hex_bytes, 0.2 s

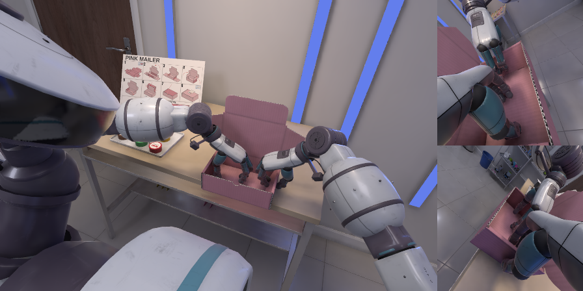R 210 605 639, 6 98 19, -93 -1 36, 20, tips 22 36 152, 30 76 153, 6 76 152. L 68 622 685, 1 100 2, -99 1 11, 60, tips 22 -17 153, 30 -97 155, 5 -98 155. Base. Camera 1445, 2 58 82, 100 -4 0

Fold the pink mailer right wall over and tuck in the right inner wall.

7FE7F88028308047FDF727FE81F7FF8017E87FC8007F37FD800800800800800800878800800800800800800800800800800800800
